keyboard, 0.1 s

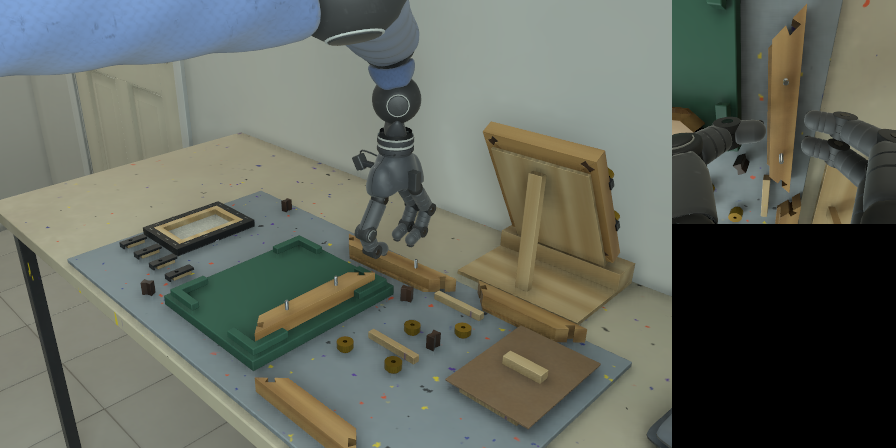R 92 559 1042, 0 100 1, 70 -1 71, 38, tips 0 -30 159, 15 30 160, -15 30 160. Base. Camera 614, -1 44 90, 100 1 0

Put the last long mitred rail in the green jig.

> d3 f3 s3
